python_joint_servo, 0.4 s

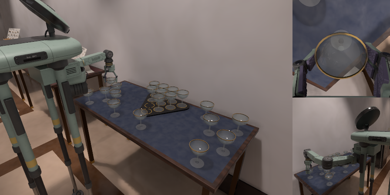R joints -75 93 85 81 88 95 135, 711 335 94, 0 0 -100, -63 78 0, 88. Torso joints 583. Base. Camera -243 -1039 714, 64 63 -44, 69 -73 -3
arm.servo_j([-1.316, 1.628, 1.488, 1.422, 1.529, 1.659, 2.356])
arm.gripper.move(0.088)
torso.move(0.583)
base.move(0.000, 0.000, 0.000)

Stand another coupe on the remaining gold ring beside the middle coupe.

arm.servo_j([-1.315, 1.690, 1.410, 1.449, 1.473, 1.741, 2.313])
arm.gripper.move(0.079)
